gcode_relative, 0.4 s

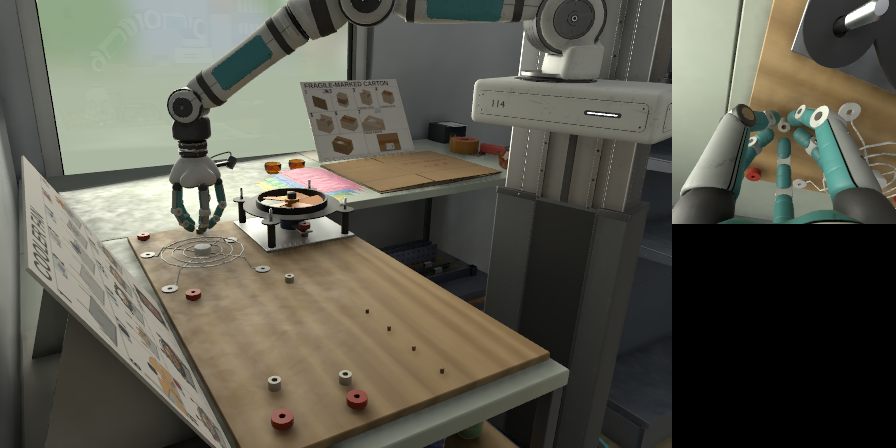R 515 -541 857, 0 0 -100, 76 65 0, 26, tips 0 -21 147, 20 -6 147, 12 17 147, -12 17 147, -20 -7 146. Base. Camera 1072 445 1243, -66 -67 -33, -71 70 1

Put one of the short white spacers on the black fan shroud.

G91 G1 X0.2 Y-0.3 Z-7.3 A0.0 B0.0 C0.0 S26.1
M100 (index) -1.2 0.0 -0.1
M100 (middle) -0.1 -1.2 -0.1
